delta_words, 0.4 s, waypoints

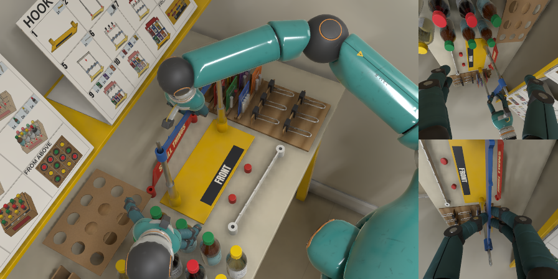R -101 923 659, 2 94 34, -89 -14 43, 0, tips 0 -7 145, 12 8 147, -12 8 146. L -151 905 376, -6 76 64, -87 -35 34, 126, tips 0 75 145, 12 -74 147, -12 -74 147. Base. Camera 1208, -5 85 53, 100 6 0

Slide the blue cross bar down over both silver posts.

R down 10 tipaway 0t500519490i500482491m500484493 L right 0 B500500500
